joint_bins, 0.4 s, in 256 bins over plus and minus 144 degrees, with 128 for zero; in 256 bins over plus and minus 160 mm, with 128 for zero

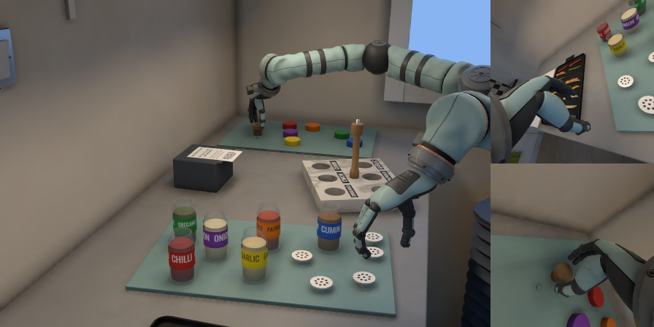R joints 80 92 -76 62 95 -92 112, 514 -697 49, 0 -1 -100, 0 -100 1, 50, tips 13 8 105, 20 71 105, 5 70 105. L joints 107 63 -79 76 101 -76 62, 697 239 138, 0 0 -100, -100 0 0, 55, tips 12 -5 104, 20 -73 106, 5 -73 105. Torso joints 154. Base. Camera 1140 850 530, -33 -88 -35, -93 36 -1

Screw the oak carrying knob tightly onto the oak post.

127 128 128 128 128 129 128 159 128 128 128 128 128 128 128 128 128 128 128 128 128 128 128 128 174 128 128 128 128 128 128 128 128 128 128 128 128 128
